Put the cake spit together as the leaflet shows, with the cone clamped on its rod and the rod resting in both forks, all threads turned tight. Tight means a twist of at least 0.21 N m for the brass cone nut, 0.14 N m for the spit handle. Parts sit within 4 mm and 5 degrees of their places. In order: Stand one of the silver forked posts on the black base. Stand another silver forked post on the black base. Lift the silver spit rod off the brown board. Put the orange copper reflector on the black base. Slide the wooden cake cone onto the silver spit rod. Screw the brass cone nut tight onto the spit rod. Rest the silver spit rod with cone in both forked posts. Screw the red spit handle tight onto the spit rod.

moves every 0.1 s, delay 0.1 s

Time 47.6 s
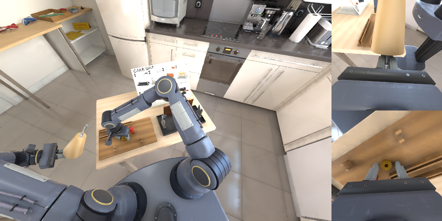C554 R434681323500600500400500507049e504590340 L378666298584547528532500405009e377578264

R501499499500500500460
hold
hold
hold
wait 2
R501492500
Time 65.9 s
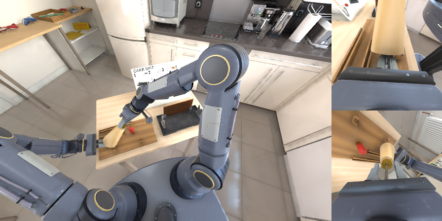C554 R445638324438576479476456413043e535543309 L419676315584546528532500405009e384576275

R500500498535457512500
R500500498534458512500
R500501498533458512500
R500501499534458512500
R500501499534458512500
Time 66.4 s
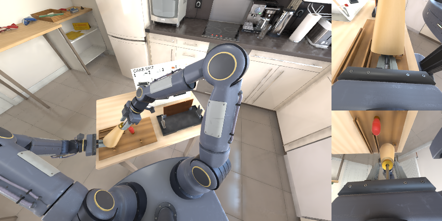C554 R445638324438576479549517415043e540547315 L419676315584546528532500405009e384576275

R500501498534458512500
R500501499533459512500
R500501499534459512500
R500501499534458512500e509513516
R500500498533459511500
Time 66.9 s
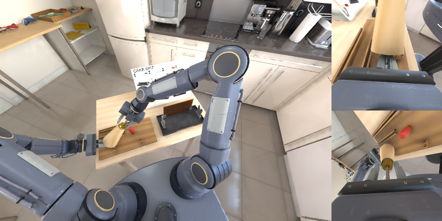C554 R445638324438576479578562492043e546551321 L419676315584546528532500405009e384576275

R500501499534458511500
R500501498534458511500
R500501498534459512500
R500501498534458512500
R501501499533459511500
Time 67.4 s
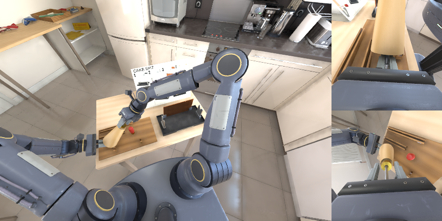C554 R445638324438576479537551577043e550558328 L419676315584546528532500405009e383576275

R500501499533459511500e508520517
R500501499533459512500
R500501499534458512500
R500501498534459512500
R500501498534459511500
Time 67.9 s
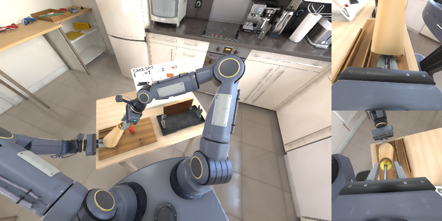C555 R445638324438576479463495593043e555567335 L419676315584545528532500405009e384576275

R500501498533459511500
R500501499534458511500
R500501499534459512500
R500501498534458512500
R500501498533459511500
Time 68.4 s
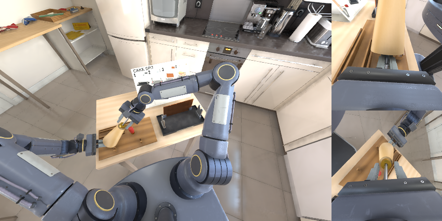C555 R445638324438576479422443526043e558578342 L419676315585545528532500405009e383576275

R500501499533459511500
R500501499534459512500
R500501499534459512500
R500501498531462510500e498525510
R500501499520475507495
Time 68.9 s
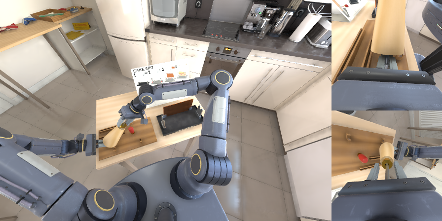C555 R445638324438576479449441438043e559591347 L419676315585545528532500405009e383576275

R500501499508490503500
hold
R500501498
R500501498500500499495
hold
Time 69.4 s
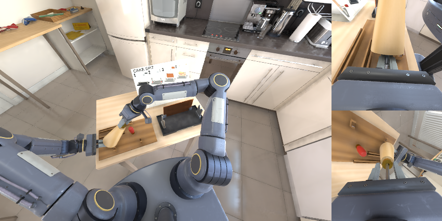C555 R445638324438576479456445429034e559593348 L419676315585545528532500405009e383576275

R500501499500501499495
hold
R500502499500501500495
hold
hold
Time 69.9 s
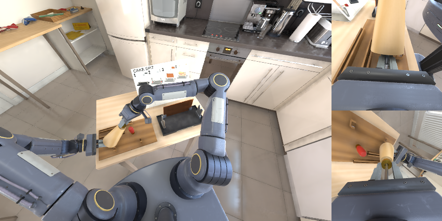C555 R445638324438575479457445429029e559593348 L419676315584546528532500405009e384576275

hold
R500501499486517494500
R500501499472534490500
R500501499466543488500
R500501498465544487500
R500500498465544487500
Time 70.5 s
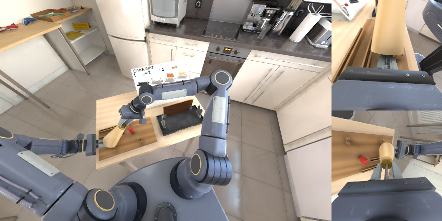C555 R445638324438576479427435479029e558584344 L419676315584546528532500405009e383576275

R500501499465543488500
R500501499464544488500
R500500499464544488500
R500500498465544487500e492478488
R499500498465544487500
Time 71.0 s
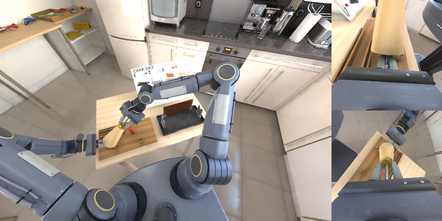C555 R445638324438576479436467569029e556572338 L419676315584545528532500405009e383576275

R499500499465544488500
R499500499465545488500
R500500499465544488500
R500500500464545487500
R499500500465544488500
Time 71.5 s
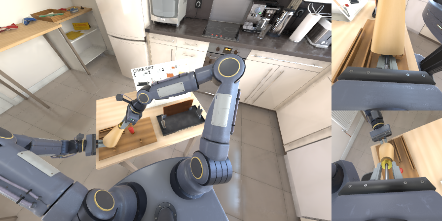C554 R445638324438576479504530595029e552561331 L419676315584545529532499405009e383576275

R499500500465544488500
R500500499465544488500
R500500500465545487500
R499500500465544487500
R499500500465545487500
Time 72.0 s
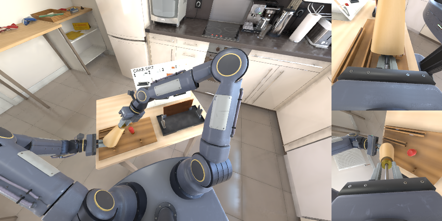C554 R445638324438576479568565534029e547553324 L419676315584546529533499405009e384576275

R500501500465544488500
R500501500465545488500
R500501500465544488500
R500500499465544487500
R500500499465544488500e489493490
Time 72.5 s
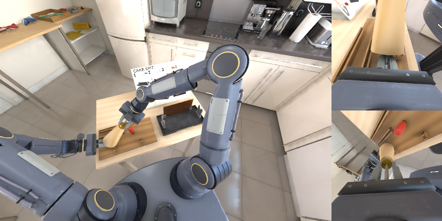C554 R445638324438576479570541441029e542548317 L419677315584547528532499405009e384575275

R500500500464545488500
R500501500464545488500
R500500500466544488500
R499500499466544487500
R499500499465544488500
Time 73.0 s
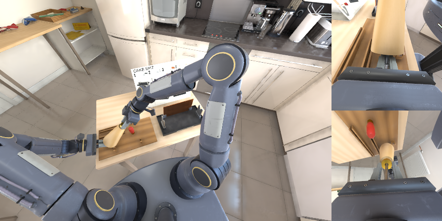C554 R445638324438576479506478403029e536544311 L419677315584546528532500405009e384576275

R500501500465544488500
R500501499466542489500
R500500499478528492500
hold
hold
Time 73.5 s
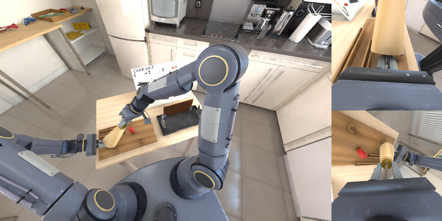C554 R445638324438576479448441438029e532542307 L419677315584546528531500405009e384576275

hold
L502498500500499500540
L502498500500500500540
L502498500501500499540
L502497500501500499540
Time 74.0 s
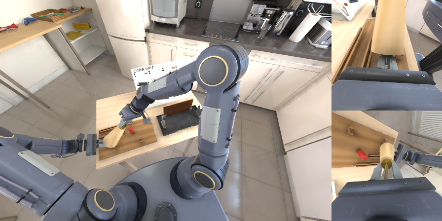C554 R445639324438576479448441438029e532542307 L419677315584546528531500405013e384576275

L502497500501500499540
L502498500500500499540
R499500500 L501500499500499500540
L500500499500499500539
L500500499500500500500
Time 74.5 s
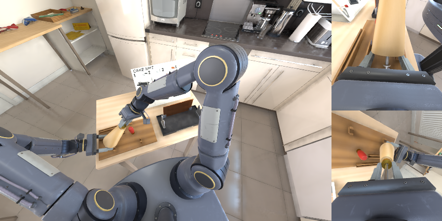C554 R445639324438576479448441439029e532542307 L419676315584545529532500405085e383576275

hold
hold
hold
L503496500
L508490502501500499500
L515480505501500498500
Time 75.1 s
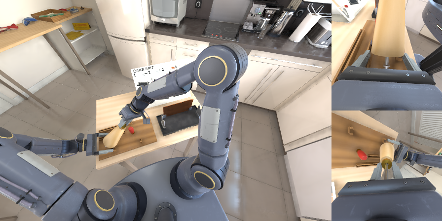C554 R445639324438576479448441439029e532542307 L420675315585545528532500405096e384575275

L523471507501500496500
L527466508501500495500
L528464509502500495500
L524469508502500496500
L518476505501500497500
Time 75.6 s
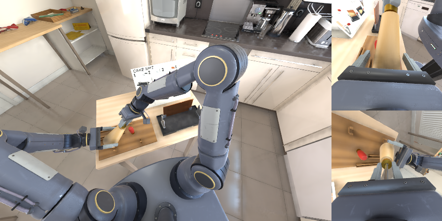C554 R445639324438576479448441439029e532542307 L433659320588538529532500405096e390565272

L511485503501500498500
L505493501
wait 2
L500499499500500500460
L501499499500500500460
L501499499500500500460
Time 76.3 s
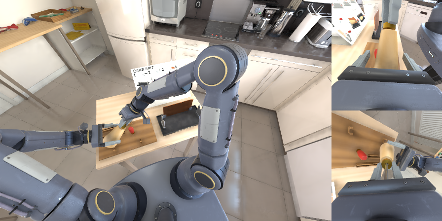C554 R445639324438576479448441439029e532542307 L436655321588536529532500405096e391563271

hold
L500500500500500500460
L500500500500500500460
L500500500500500500460
L500500500500500500490
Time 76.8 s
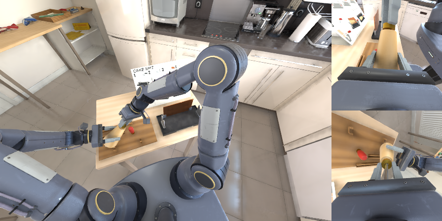C554 R445639324438576479448440439029e532543307 L436655320589536529531500405060e391563271

L500500500500499500490
L500500500500499500490
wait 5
R499500499500502500519
hold
hold
hold
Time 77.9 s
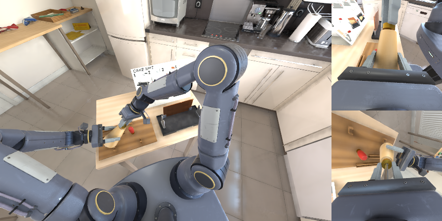C554 R445639324438576479448440439029e532543307 L436655320588536529531500405060e391563271

hold
hold
R502495500
R508488502
R517478505
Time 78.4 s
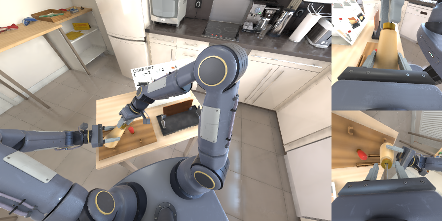C554 R445638324438576479448440439048e534542306 L436655321588537530532499405060e392563271

R525469507
R530463510500500500500
R530463510
R534472510504498501500 L501496500
R542488509512494504500 L503494500500500501500
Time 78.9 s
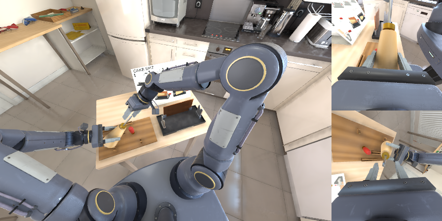C554 R458622329438576480448441439048e548537295 L436655321588536530532499405060e391563271

R549502508519491507500 L509484502499500504500
R553511507524489509500 L516470504498501507500
R555514507526488510500 L524461507497501510500
R555515507527487509500 L531463510497500511500
R555515508528487509500 L539473514497500512500
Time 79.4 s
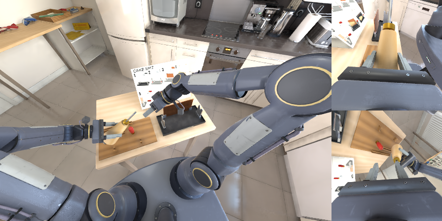C554 R484624333430571496467463413048e566538283 L443643323584547528532500405060e403549263

R554515508528488508500 L544486517496500512500
R554515508529489506500 L548495519496500511500
R554515507530490503500 L551499520497500511500
R555514507531490501500 L552501520497500512500
R555514507530491501500 L552500520496500512500
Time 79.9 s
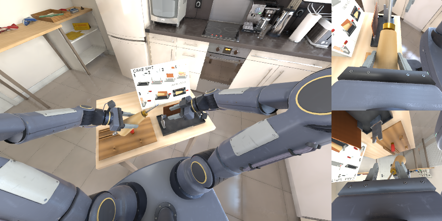C554 R512632337422560516487510401048e569538277 L467639333572565524532500405060e417544266

R553515508530491501500 L550500520496500512500
R553517510531492501500 L551500521496500512500
R551519512530493499500 L550501520497500512500
R549522514530494498500 L550500519497500511500
R547525516531495497500 L551499519496500511500
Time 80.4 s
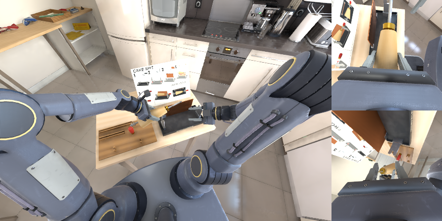C554 R540641342418546534499559419048e568544300 L494640343556581519531500405060e441543277

R546528519532496496500 L551499520496500512500
R543529520531496495500 L551500520497500512500
R538527520529497495500 L549501519497500511500
R522523519523498496500 L543508516497500509500
R501517518514499498500 L536522513498500507500
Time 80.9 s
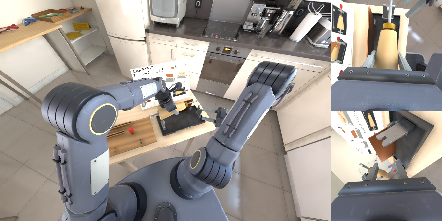C555 R562655352418530549509591460048e582566321 L520642353537592512531500405060e470552284

R488509513506500499500 L525530509
R490503506 L514529505
L507519502
L502507500
hold
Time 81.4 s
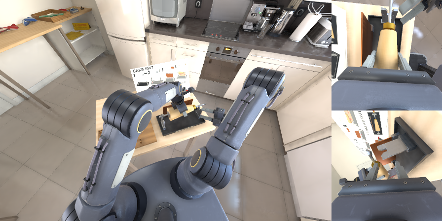C555 R559659357418526551511594468048e582569324 L530655357534594511531500405060e479562289

L498497499
hold
L499498499500500501500
hold
R498498498
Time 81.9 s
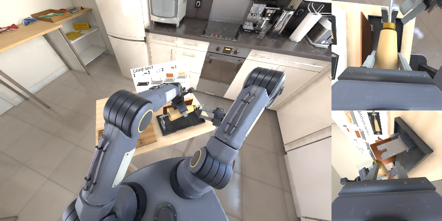C555 R559659357418527551511594468048e582569324 L530656357533594511531500405060e479562289

hold
hold
hold
L499498499
L499500499
R498500499 L499503499499499500500
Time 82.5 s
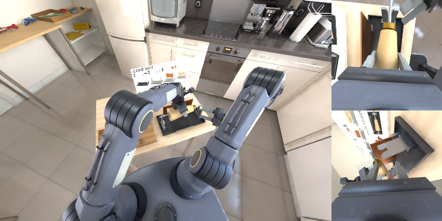C555 R559659357418527551511594468048e582569324 L530656357533594511531501405060e479562290

R496500501 L499506498
R490501505 L499509498
R485503508500499500500 L499511498
R487503506 L499512499
R493501503 L499511499
